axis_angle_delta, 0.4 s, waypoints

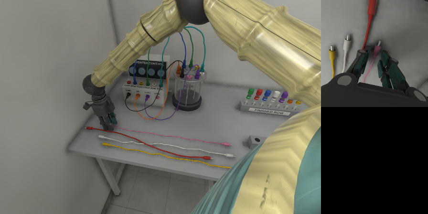R 724 237 24, -2 -5 -100, 89 -46 1, 30. Base. Camera 134 133 602, 73 -20 -66, -27 -96 -1

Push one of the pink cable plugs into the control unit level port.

position: 0.0 0.0 -0.6; rotation: -0.79 0.61 -0.04 0.3
